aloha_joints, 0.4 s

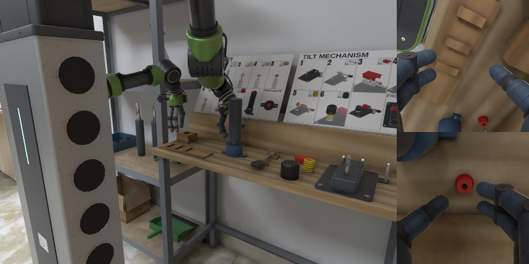R joints -31 29 55 -37 -100 -67, 564 -12 59, 0 0 -100, -11 99 -1, 30, tips 0 -24 145, 12 23 147, -12 23 147. L joints -18 -15 115 -26 -70 -138, 420 156 99, 0 -1 -100, 93 36 0, 57, tips 0 38 145, 12 -36 146, -12 -37 146. Torso joints 687. Base. Camera -339 -568 337, 75 61 -24, 63 -78 -1
[-0.321, -0.254, 2.011, -0.450, -1.214, -2.407, 0.45, 0.000, 0.038, 0.145, 0.012, -0.036, 0.146, -0.012, -0.037, 0.146, -0.533, 0.504, 0.954, -0.645, -1.743, -1.171, 0.23, 0.000, -0.024, 0.145, 0.012, 0.023, 0.147, -0.012, 0.023, 0.147, 0.687, 0.000, 0.000, 0.000]

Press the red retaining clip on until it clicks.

[-0.321, -0.252, 2.029, -0.447, -1.231, -2.415, 0.45, 0.000, 0.037, 0.145, 0.012, -0.037, 0.146, -0.012, -0.037, 0.146, -0.533, 0.498, 0.981, -0.648, -1.761, -1.184, 0.24, 0.000, -0.024, 0.145, 0.012, 0.023, 0.147, -0.012, 0.023, 0.147, 0.667, 0.000, 0.000, 0.000]
